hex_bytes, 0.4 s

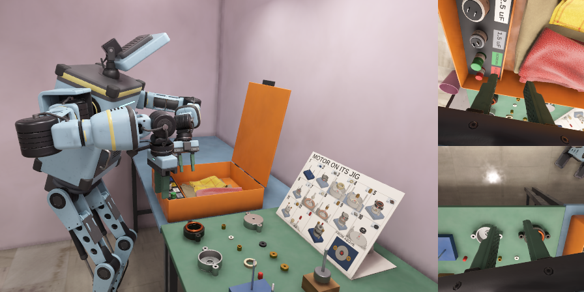R -154 398 850, 0 100 0, -56 0 83, 36. L -116 475 1254, 14 91 -38, 94 -1 34, 40. Base. Camera 642, 1 28 96, 100 -5 0

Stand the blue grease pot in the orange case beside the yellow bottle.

800800800800800800AC5B22A3668B79480B71093A800800800
